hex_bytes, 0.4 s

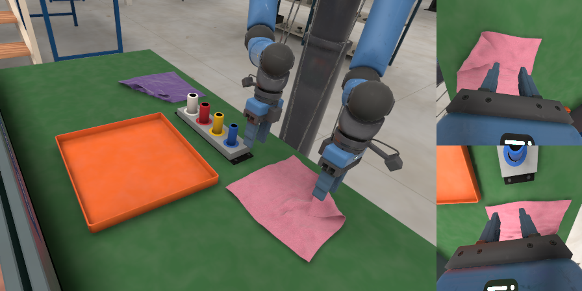R 147 446 640, -6 100 -5, 76 8 64, 42. L 292 446 466, -7 100 -5, -76 -8 -64, 42. Base. Camera 569, 6 60 80, 99 -10 0

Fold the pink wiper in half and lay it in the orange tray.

8008008008008008008DF8067F87F98078138018E0659A82801
